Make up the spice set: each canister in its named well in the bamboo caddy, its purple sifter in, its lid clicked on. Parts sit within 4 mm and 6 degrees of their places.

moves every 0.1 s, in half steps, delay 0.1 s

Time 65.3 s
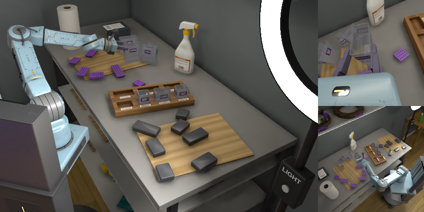C536 R467694635590529533534505406046e344664593

R581502422502504498500e553540542
R582502426502504500500e565536542
R582504428
R582506428502502500500
R582506428504502499500
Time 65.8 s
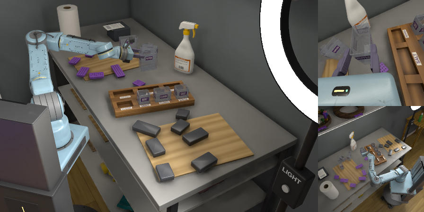C536 R489695615591528532531506405046e359675604

R584506428
R584510430
R584514430502502500500
R574516442
R560520456
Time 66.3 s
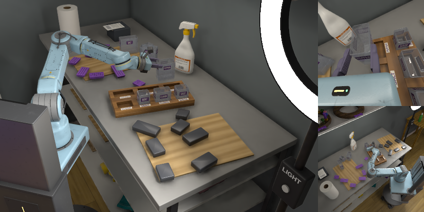C536 R512698596591526531530508405046e387677610

R538524474
R520524487
R507518495
R502510500
hold
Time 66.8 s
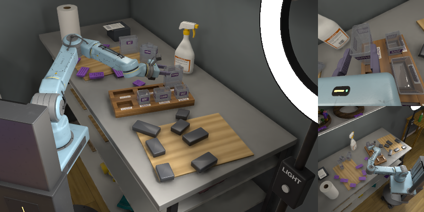C536 R519703591591526531530508405046e400681611

R500500500
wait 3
R500498500502500500500
R502494500504500499500
R502498500
R502504500
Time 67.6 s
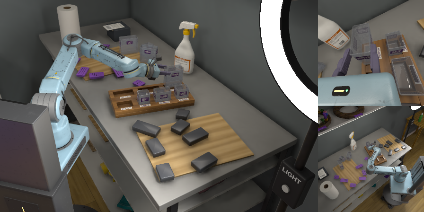C536 R520703591591526531530509405046e401681611

R500508500
R500510500
R497508496
R497504492
R497500496498500500500
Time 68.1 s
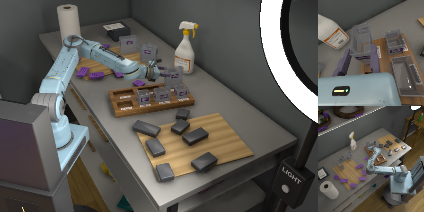C536 R519705590591526531530509405046e401682611

R499500504492500501500
R500500510488500502500
R502502510488500504500
R502504510490500504500
R501508508494500501500
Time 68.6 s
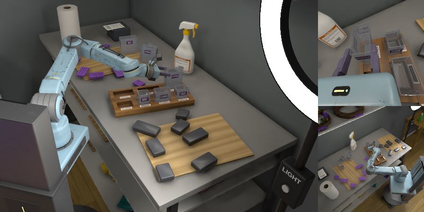C536 R520705592591530529530502405046e400683612

R499510504
R500510502e502516502
R500508500
R500510500
R500510500
